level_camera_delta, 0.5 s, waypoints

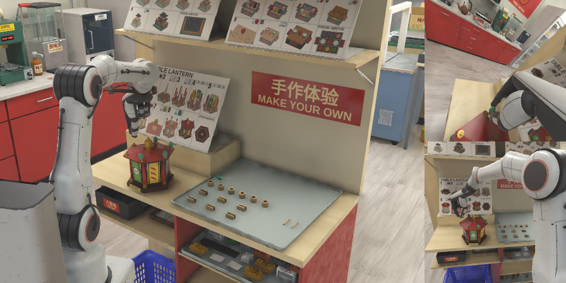R -303 640 1594, -2 100 -1, -37 0 93, 1, tips 19 51 176, 23 82 178, 9 64 89, -14 61 79, -31 60 72. Base. Camera 831, 0 39 92, 100 0 0

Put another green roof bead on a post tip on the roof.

R500520500501500501499t502512496i502489497m500500500r500500500l501499500 B500500500
